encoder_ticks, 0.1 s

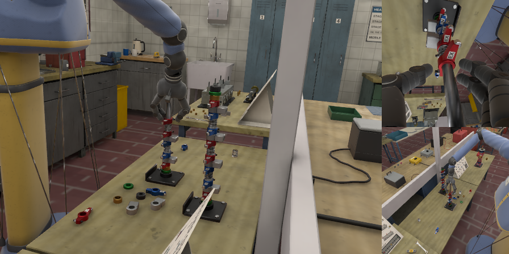R joints 92 64 -123 114 -44 10 -33, 593 -307 271, -6 46 -88, -98 15 14, 46, tips 0 -35 177, 15 34 178, -15 33 178. Torso joints 908. Base. Camera 650 -1614 602, 2 96 -28, 100 -1 6
3099,2781,653,3345,1550,2166,1673,46,0,-35,177,15,34,178,-15,33,178,908,0,0,2048

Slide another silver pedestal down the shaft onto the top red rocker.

3101,2804,658,3360,1552,2153,1701,45,0,-35,177,15,34,178,-15,32,178,908,0,0,2047
